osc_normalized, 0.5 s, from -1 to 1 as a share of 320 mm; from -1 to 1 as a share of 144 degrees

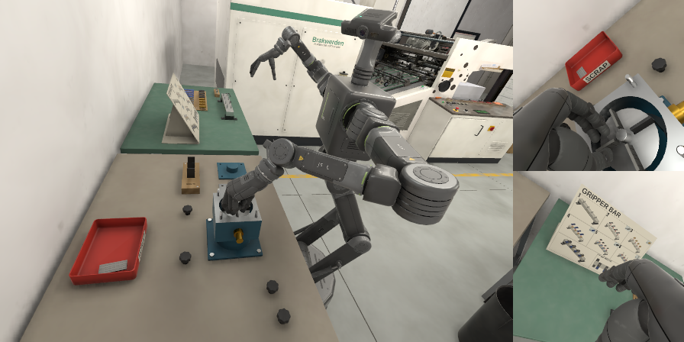R 331 -385 366, 0 0 -100, 100 0 0, 96, tips 15 -12 123, 21 106 124, 4 106 125, -13 107 122, -28 104 102. L 377 402 152, 0 0 -100, -98 -22 0, 14, tips 15 -32 124, 23 -61 126, 6 -61 125, -10 -40 66, -21 -39 60. Base. Camera 373 945 641, -5 -84 -54, -99 -2 13

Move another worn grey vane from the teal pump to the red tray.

[0.000, 0.000, 0.000, 0.000, 0.000, 0.000, -1.00, 0.000, 0.000, 0.000, 0.000, 0.000, 0.000, 0.000, 0.000, 0.000, 0.000, 0.000, 0.000, 0.000, 0.000, 0.000, 0.000, -0.001, -0.033, 0.001, -0.002, 0.000, 0.97, 0.000, -0.013, 0.000, 0.000, 0.028, -0.003, 0.000, 0.022, 0.000, 0.000, 0.000, 0.000, 0.000, 0.000, 0.000, 0.000, 0.000, 0.000]
